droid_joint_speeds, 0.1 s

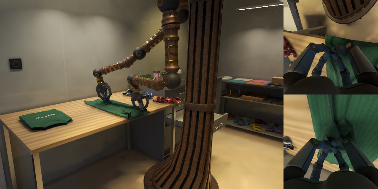R joints -12 43 -1 28 -20 -81 -3, 761 -189 849, -7 -37 -93, 93 32 -20, 6, tips 0 -12 177, 14 0 177, 0 13 176, -13 1 177. L joints -36 -12 4 102 25 -86 -38, 342 -55 835, -17 -38 -91, -38 88 -30, 8, tips 0 15 174, 12 0 172, 2 -13 172, -13 1 172. Torso joints 605. Base. Camera -187 1461 1319, 33 -92 -22, -94 -34 0

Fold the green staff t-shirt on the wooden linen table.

[0.03, -0.04, -0.01, 0.04, -0.01, -0.03, -0.03, 1.00, 0.000, 0.000, 0.000, 0.000, 0.000, 0.000, 0.000, 0.000, 0.000, 0.000, 0.000, 0.000, -0.01, 0.01, -0.02, -0.02, -0.01, 0.02, 0.02, 1.00, 0.000, 0.000, 0.000, 0.000, 0.000, 0.000, 0.000, 0.000, 0.000, 0.000, 0.000, 0.000, 0.001, 0.000, 0.000, 0.00]
